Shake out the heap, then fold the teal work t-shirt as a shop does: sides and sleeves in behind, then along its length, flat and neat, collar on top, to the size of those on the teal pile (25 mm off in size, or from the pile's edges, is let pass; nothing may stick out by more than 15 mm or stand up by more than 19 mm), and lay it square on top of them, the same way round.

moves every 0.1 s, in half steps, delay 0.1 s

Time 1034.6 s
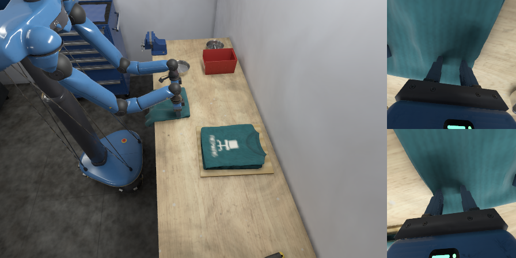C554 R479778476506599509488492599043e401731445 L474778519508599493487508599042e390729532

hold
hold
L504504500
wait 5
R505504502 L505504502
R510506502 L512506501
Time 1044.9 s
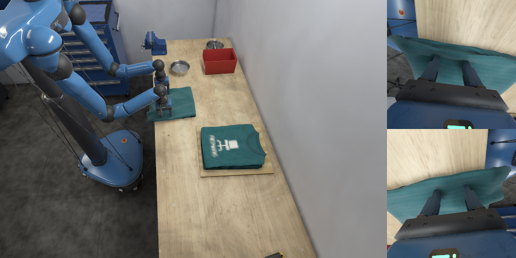C554 R458778471506600506401506488056e383739439 L452778520507600496599493513056e371738533

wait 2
R498490501499498498500 L498490501
R500474500500498496500 L500474500501500497500
R500458500501500493500 L502458499501500493500
R500448500501500488506 L501448502502498490507
R500450500500500482500 L501450502503498483500
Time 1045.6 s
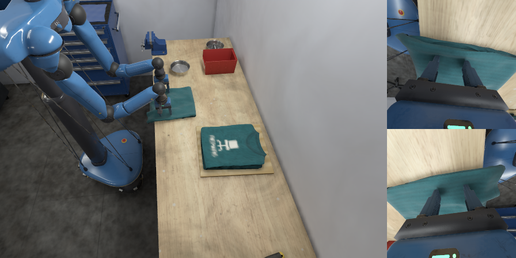C554 R458773471509599507401509488056e382739439 L452773520510599496599491513056e371738533

R502456499502500477513 L501454502502500477514
R501460497503502474500 L502460504503500474500
R500462496505502473513 L500464504505498473507
R498466496505500473500 L496466506504498471500
R497472495503500474504 L496470506502498472503
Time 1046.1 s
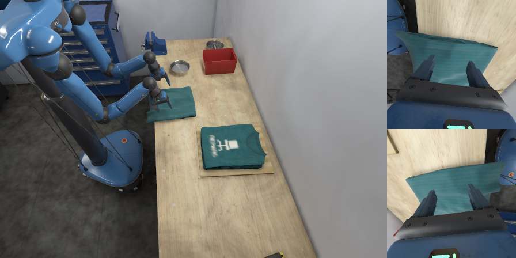C554 R459761470530595509405531489076e375741437 L452761521530595499594470514077e364740533

R497480495503502479500 L495480504503500479500
R498488496501502484500 L497490504502500486500
R499496498500500491500 L498496501501500493500
R500500500501500497500
hold
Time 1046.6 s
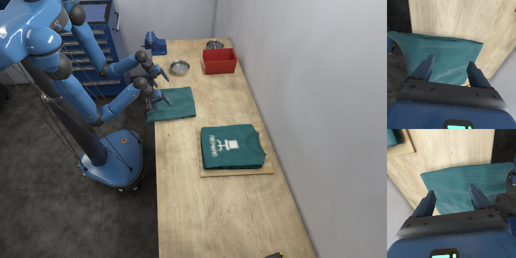C554 R458756469546588510412547490080e367742434 L451756522547588501588454514080e355742534

hold
B499500500
B490500500
B475500500
B461500501
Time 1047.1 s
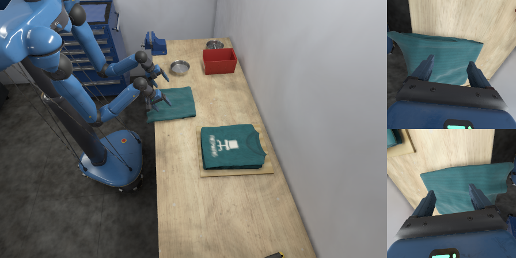C554 R457757469546588510412547491080e365742434 L451757521546589501588454514080e353742534

B455500501
B457500500
B468500500
B484500500
hold
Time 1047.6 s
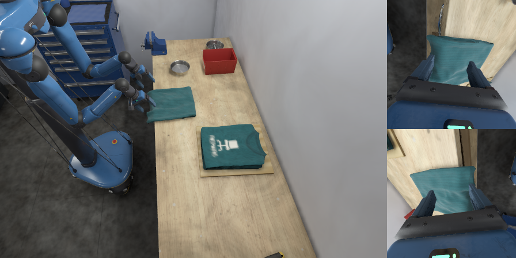C554 R432755465547588511413548491080e343742430 L425755518547588502587453514080e331742531

R519510502
hold
hold
hold
hold
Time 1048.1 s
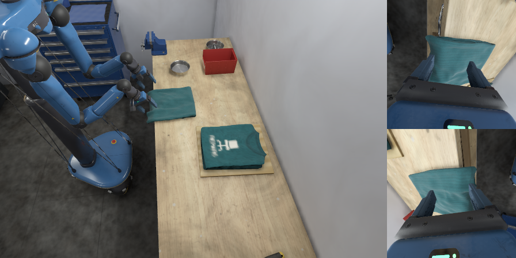C554 R436757466546588510412547491080e344742430 L429757518546589501588454514080e332742531

hold
hold
hold
R495500498501500493500 L496500500501500493503
R483498497501500484505 L484496499504500485506
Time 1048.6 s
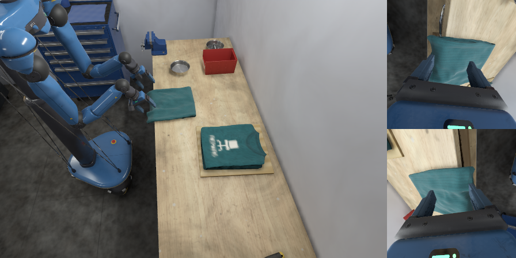C554 R435756466546588511412547491080e344742430 L428756518546589501588454514080e331742531

R475496494499502476500 L473496500506500477500
R472498493501502470509 L470498501507498470509
R473500495502500468500 L472502502507498468500
R477504494500500469504 L477504502507500468504
R479506494500502469500 L479506502507500468500
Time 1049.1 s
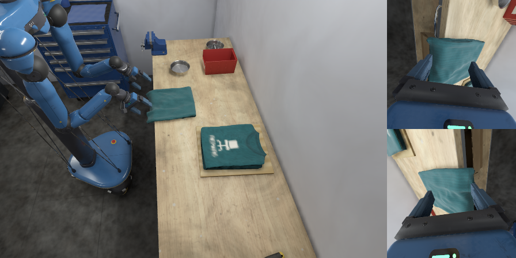C554 R428756464567573511427568492093e323742419 L421756519567574507573432511093e309742537

R478506495501502466500 L476508501507498468500
R475508494501500466500 L476508501507498468500
R474510493502500468500 L476510501507500468500
R477518494504502467500 L474518502507500468500
R477524494504500467500 L473524500504500467500
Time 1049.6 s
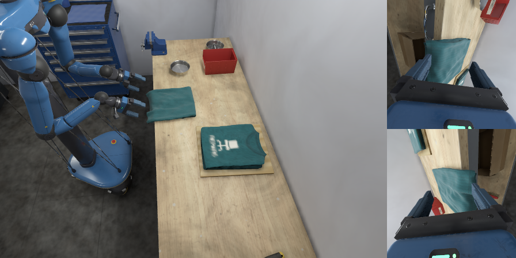C554 R423758463585552511448585493093e311737407 L416758519585552511552415507093e294738545

R478530495505500469500 L478530500504500467500
R479534494505500469500 L479534499504500467500
R485538496504500467500 L484538499505500469500
R490542498504500467500 L491542500505500469500
R495548498504500471500 L496548500503500470500
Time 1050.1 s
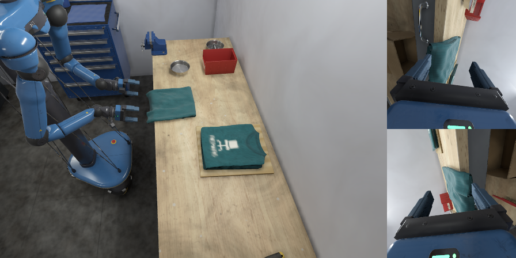C554 R417767461596523512477597497093e309733397 L409767519596523513523403503093e288735554

R498552501505500473500 L497554499502500472500
R498548501503500479500 L497548499501500479500
R498536501502498486500 L499536498502502486500
R500518500501500493500 L500518500
R500506500 L500504500499500498500
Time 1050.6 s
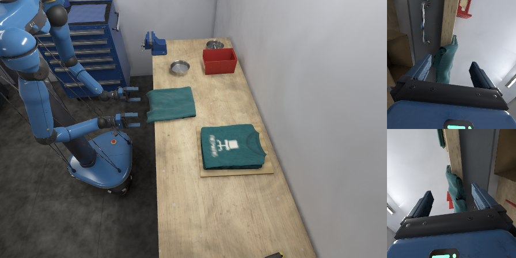C554 R416780461599501513499600500093e315737401 L409780518599501513501400500093e295738551

hold
hold
R517502498 L517504507
R536506496502498499500 L532508516
R542508495 L539508516502498499500
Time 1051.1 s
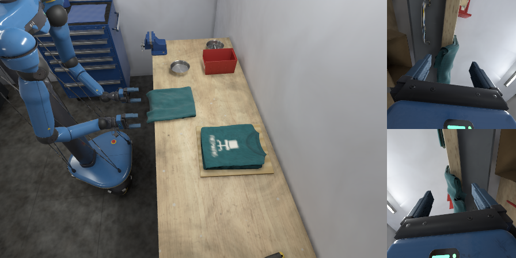C554 R417781461599500512500600500093e315737403 L410781519599500512500400500093e296738549

R539510492 L537510516
R524506495 L522506509
hold
hold
L498498501
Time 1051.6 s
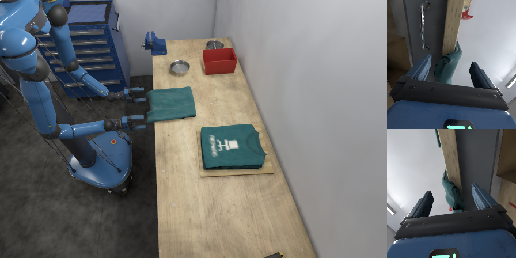C554 R425783460599500513500600500093e315739410 L417783522599500513500400499093e298740543

hold
hold
R512500501 L512500501
R521498503 L521498503
R526498503 L526498503
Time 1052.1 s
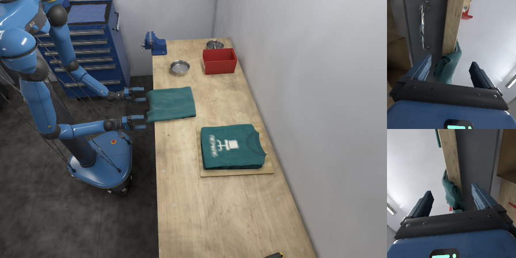C554 R427783460599499513500600500093e316739412 L419783522599500513500400500093e299740542

R526500503499502503500 L524500504498500501500
R524498504 L524498504
R521496503 L524496504
R514494502 L514494502
R507490501500500500495 L506488499500500500495
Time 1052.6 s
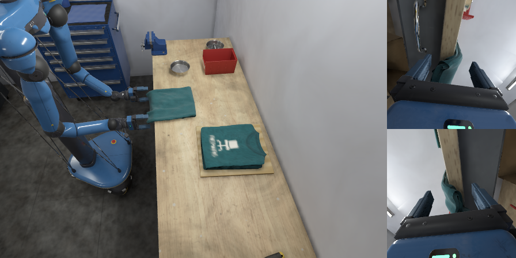C554 R433782461599501513499600500093e319740415 L425782523599500513500400500093e303741539

R503486501 L502486499
R500484500500500500491 L500486500500502500492
R500486500 L501486502
R502486499500500500494 L503486501500500500485
R502488499 L500488500
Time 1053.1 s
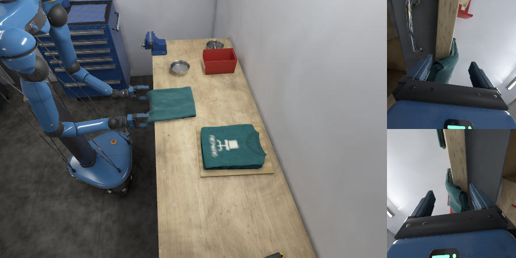C554 R434779461599501513499600500084e318740414 L426779523599500512500400500085e301741540

R500488500500500500493 L499488498500500500493
R498488501 L497488499
R496490500500500500492 L498488501500500500493
R497488499 L498488501
R498488501500500500493 L498488501500500500492
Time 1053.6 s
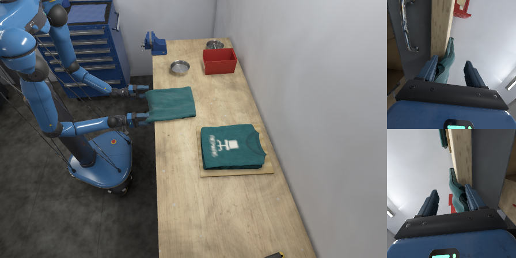C554 R434776461599501513499600500063e316740413 L426776523599501512501400500064e300740540

R500490500 L499488498
R500490500 L499490498
R499492498
L498498501
hold
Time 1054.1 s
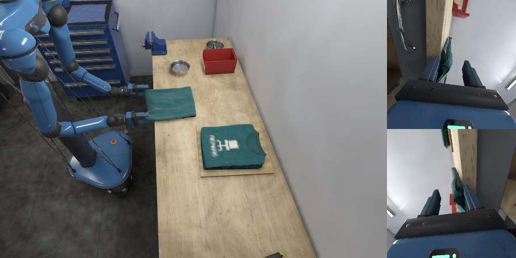C554 R433773461599501513499600500056e315739413 L425773523599501512501400500056e299740541

hold
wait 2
R496498500 L497498499
R493496499499500498500 L494496501
R492496497 L492494502
R493496499 L493494499499498498500
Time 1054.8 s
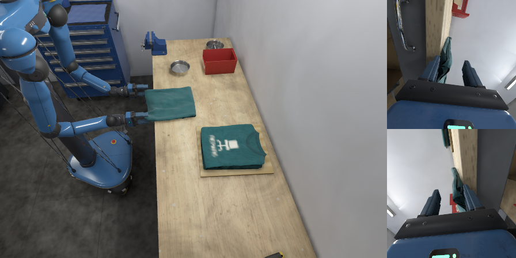C554 R433773461599500512500600500056e315739412 L425773523599501512501400500056e298740541

R493496499 L493496499
R492496497 L494496501
R492496497 L494496501502500499500
R493496499 L493496499
hold
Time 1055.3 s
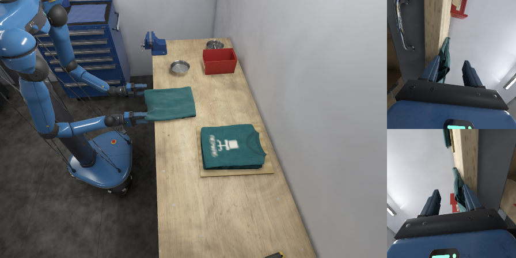C554 R430772460599500513500600500056e313738410 L423772523599500513500400500056e296739543

L498498501
hold
hold
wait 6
R500500500502500499494 L497500499500500500494
R502500499502500499488 L497500499500500500488
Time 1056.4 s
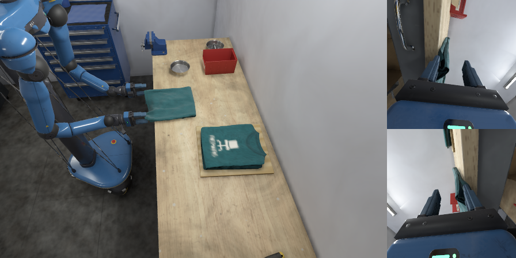C554 R430772460599500513500600500056e313738410 L422771523599499513499400500056e296739543

hold
R502500499500500500482 L498498501500500500482
R503500501
R503500501500500500494 L497500499500502500495
L497500499
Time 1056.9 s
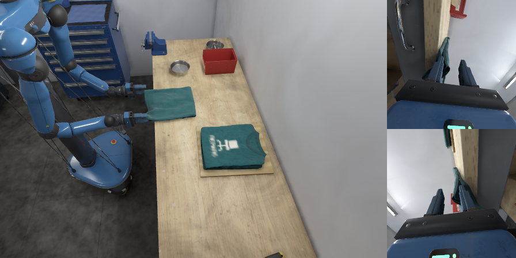C554 R431772460599500513500600501032e313739411 L421771523599499513500400500033e295739543

R501500502500500500494 L496500500500500500494
R503500501
hold
L498498501
hold
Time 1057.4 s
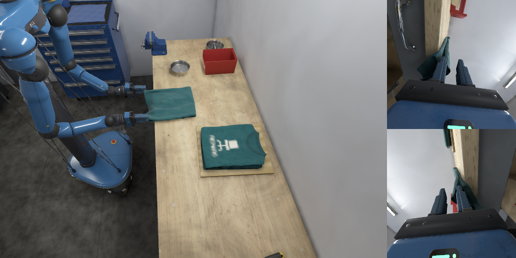C554 R431772460599500513500600500026e314739411 L421771523599499513499400500027e295739543

R500500500 L500500500
hold
hold
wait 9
R500500500500498500492 L502500499498500501491
R500502500500498500483 L502502499498500501483
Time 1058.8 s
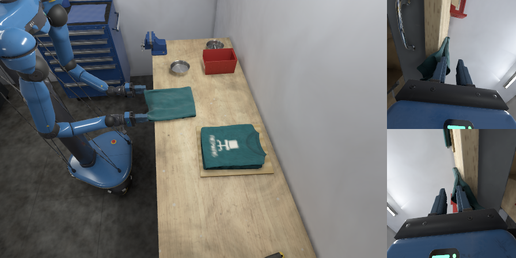C554 R431772460599500513500600500026e314739411 L421771523599500513500400500027e295739543

L504502500
R501500502498500501474 L504502500501500502475
L504502500
L503502501
R502500499 L502502499
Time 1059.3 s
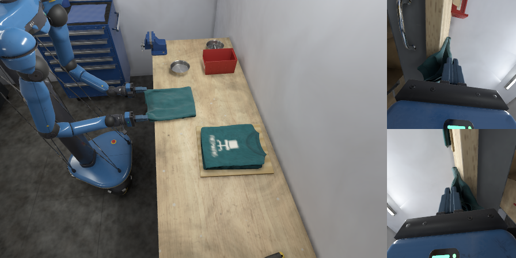C554 R431772461599500513500600500003e313739411 L422772523599501513501400500003e296739543

hold
R500500500 L500500500
hold
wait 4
R507490501499500503500 L507490501501500502500
R514480502500500504500 L514478502500500504500
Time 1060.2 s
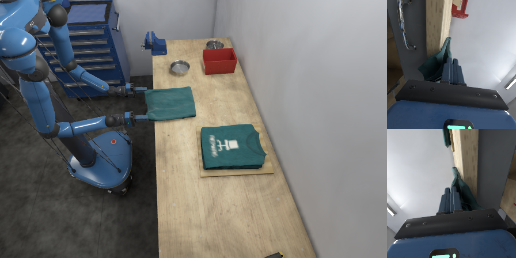C554 R432772461599501513499600500003e314739411 L422772523599501513501400500003e296739543

R523468502500502509500 L524468504498500510500
R530460503497502512500 L529462506498500514500
R535456503498500514500 L533458504498500514500
R535456503498500514500 L533456504499500512500
R533456504497500512500 L534456506500500513500
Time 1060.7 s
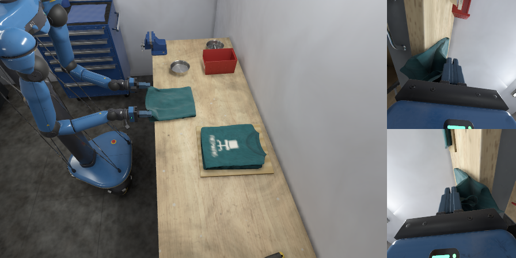C554 R440761461598512512488599498003e315739414 L431761524598512513512401502003e297740540

R533458504497500512500 L534456506498500514500
R536460505498500514500 L535458503498500514500
R536460505498500514500 L536460505500500513500
R534460506498500514500 L536462505500500513500
R535460503499500516500 L535460503498500514500
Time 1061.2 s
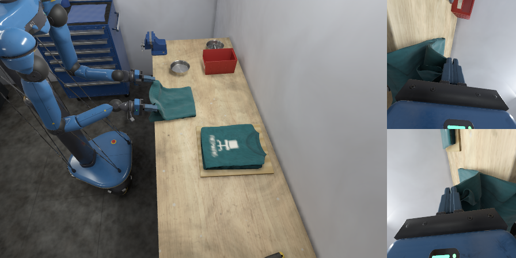C554 R449751462597523512477597497003e320741419 L439751526596523513523403503003e304741537

R536460505499500516500 L535460503497500517500
R536460505497500517500 L536460505497500517500
R536462505497500517500 L536460505499500516500
R536462505497500517500 L536460505499500516500
R538460504499500516500 L537462507497500517500
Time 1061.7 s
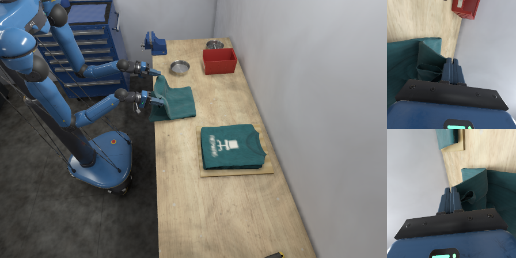C554 R459740464592538512463593495003e334743426 L449740527592538512537407504003e319743533

R538460504499500516500 L537462507497500517500
R538462504497500517500 L538462506499500516500
R537464502497500517500 L538462506499500516500
R539462503499500516500 L538462506497498517500
R539462503499500516500 L538462506497498517500
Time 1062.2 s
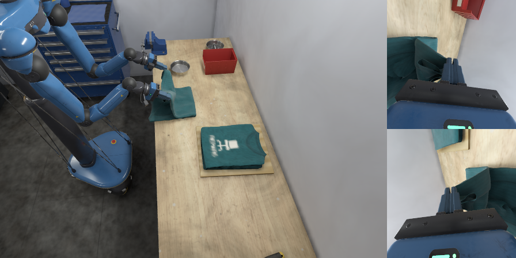C554 R471728465584553511448585493003e358740435 L461728529584553511553415507003e344739530

R539464503498500514500 L538464506498500514500
R538464504497500512500 L538464506499500512500
R540462505497500512500 L539462508499500512500
R540462505499502512500 L540462505497500512500
R540464505499500512500 L540464505497500512500
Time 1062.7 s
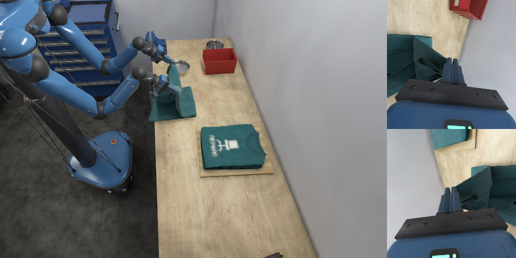C554 R481719466578562510438578492003e374733440 L471719530578562510562422508003e360733530

R542464504499500512500 L541464507499500512500
R542464504497500512500 L543464506499500512500
R543466506497500512500 L543466506499500512500
R543468506499500512500 L543468506499500512500
R543470506499500512500 L543470506499500512500
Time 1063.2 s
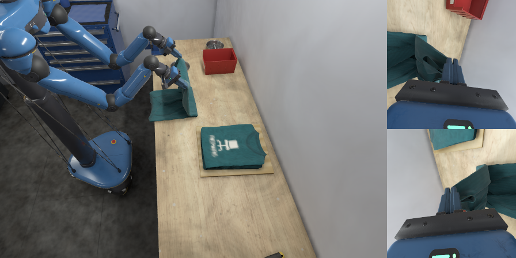C554 R493710467570571508430571491003e392721444 L483710532570571509570430509003e379721530

R545472505500500513500 L545472505497500512500
R546474504500500513500 L546474507497500512500
R547476506499500512500 L547476506497500512500
R546478507499500512500 L547478506499500512500
R538482504498500510500 L538482506500500509500
